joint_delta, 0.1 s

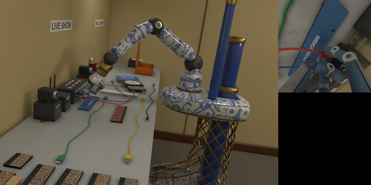R joints -18 50 19 84 -50 34 66, 630 279 47, 43 1 -90, 90 3 43, 19, tips 0 28 102, 11 3 147, -12 3 147. Torso joints 527. Base. Camera 254 1697 508, 7 -96 -27, -99 -10 12

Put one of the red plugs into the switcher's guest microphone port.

R503502502495502502495485t500500500i486498494m513498494 B500500500
